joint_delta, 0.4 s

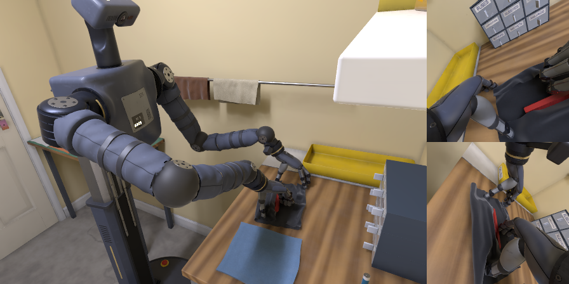R joints 74 14 -110 85 37 -37 45, 543 64 152, 16 -7 -98, 59 81 4, 86, tips 15 -4 124, 21 97 125, 4 97 125, -13 98 121, -28 98 106. L joints 17 13 -8 91 15 -69 13, 593 221 150, 2 -12 -99, -100 -4 -1, 96, tips 15 12 123, 21 -101 126, 4 -106 125, -13 -106 122, -28 -104 102. Torso joints 830. Base. Camera 608 -654 768, -32 84 -44, 95 31 -8

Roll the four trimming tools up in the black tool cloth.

R527510508523530487487499t500501500i500500501m500500500r500500500l500500500 L509503502523502470505500t500500500i500496499r500500500l500500500
